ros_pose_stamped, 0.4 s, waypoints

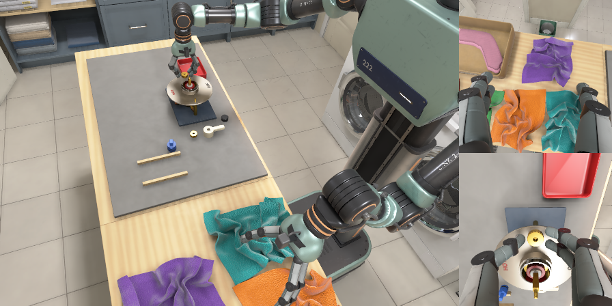R 448 -600 115, 0 0 -100, -100 6 0, 31, tips 0 -25 146, 12 23 146, -12 23 147. L 603 238 279, 58 0 -82, 0 -100 0, 126, tips 0 75 145, 12 -74 147, -12 -74 147. Base. Camera 810 391 933, -33 -53 -78, -89 44 7
right_pose: {position: {x: 0.4477, y: -0.6004, z: 0.1152}, orientation: {x: -0.686, y: 0.728, z: -0.001, w: 0.000}}
right_gripper: {position: 0.0306}
right_thumb: {thumb_x: 0.0000, thumb_y: -0.0248, thumb_z: 0.1457}
right_index: {index_x: 0.0115, index_y: 0.0230, index_z: 0.1464}
right_middle: {middle_x: -0.0115, middle_y: 0.0228, middle_z: 0.1466}
left_pose: {position: {x: 0.6028, y: 0.2380, z: 0.2793}, orientation: {x: -0.953, y: 0.000, z: -0.304, w: 0.001}}
left_gripper: {position: 0.1261}
left_thumb: {thumb_x: 0.0000, thumb_y: 0.0751, thumb_z: 0.1454}
left_index: {index_x: 0.0115, index_y: -0.0741, index_z: 0.1465}
left_middle: {middle_x: -0.0115, middle_y: -0.0741, middle_z: 0.1465}
base: {forward: 0.0000, left: 0.0000, turn_left: 0.000}

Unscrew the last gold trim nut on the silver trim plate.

right_pose: {position: {x: 0.4484, y: -0.6003, z: 0.1147}, orientation: {x: -0.688, y: 0.726, z: 0.001, w: 0.000}}
right_gripper: {position: 0.0216}
right_thumb: {thumb_x: 0.0000, thumb_y: -0.0198, thumb_z: 0.1457}
right_index: {index_x: 0.0115, index_y: 0.0190, index_z: 0.1463}
right_middle: {middle_x: -0.0115, middle_y: 0.0178, middle_z: 0.1466}
left_pose: {position: {x: 0.6031, y: 0.2380, z: 0.2791}, orientation: {x: -0.953, y: 0.000, z: -0.304, w: 0.001}}
base: {forward: 0.0001, left: 0.0000, turn_left: 0.000}
